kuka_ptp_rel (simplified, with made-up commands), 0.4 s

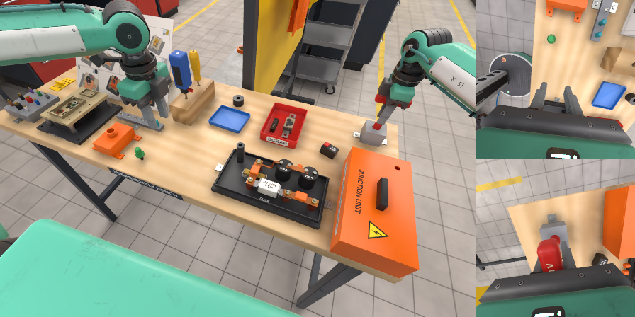R joints 85 23 -82 55 -97 93 -54, 775 -209 93, -1 0 -100, -100 7 1, 21. L joints 123 68 -119 119 101 -86 -47, 482 355 170, 0 0 -100, 100 -7 0, 34. Torso joints 659. Base. Camera 129 26 546, 60 21 -77, 32 -95 0

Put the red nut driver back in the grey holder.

R: PTP_REL {A1 -0.59, A2 0.00, A3 -0.18, A4 -0.02, A5 -0.21, A6 -0.65, A7 -0.01}
R: GRIP(0.0)
